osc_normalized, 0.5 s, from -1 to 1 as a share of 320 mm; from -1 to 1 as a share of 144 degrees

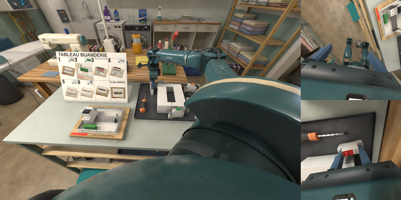R 496 -489 64, 1 1 -100, 75 -66 0, 44. L 341 161 326, 0 0 -100, 0 -100 0, 110. Base. Head -45 44. Camera 87 -58 497, 51 -51 -70, -71 -71 0

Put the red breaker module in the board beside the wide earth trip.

[-0.001, 0.001, 0.147, 0.000, 0.000, 0.000, 0.38, 0.000, 0.000, 0.000, 0.000, 0.000, 0.000, -1.00, 0.000, 0.000, 0.000, 0.000, 0.000]
